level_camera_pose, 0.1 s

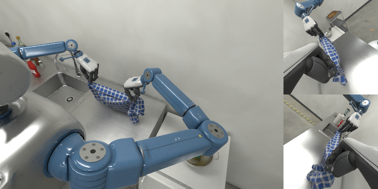R -41 808 741, -1 100 2, -89 -1 45, 0, tips 22 48 176, 32 66 177, 11 68 177, -15 61 80, -31 60 72. L -355 804 910, 0 100 0, -89 0 45, 0, tips 23 -50 175, 34 -66 177, 8 -63 175, -14 -61 79, -31 -60 72. Camera 1149, 2 72 69, 100 -3 0
R490702435499600502411499545000t500500500i500500500m500500500r500500500l500500500 L411701477500600500411500545000t500500500i500500500m500500500r500500500l500500500

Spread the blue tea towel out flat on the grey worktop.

R486709428499600501411499545000t502532488i496488494m496486493l501500500 L408709471500600499411501545000t502474490i495513494m499509494l501501500
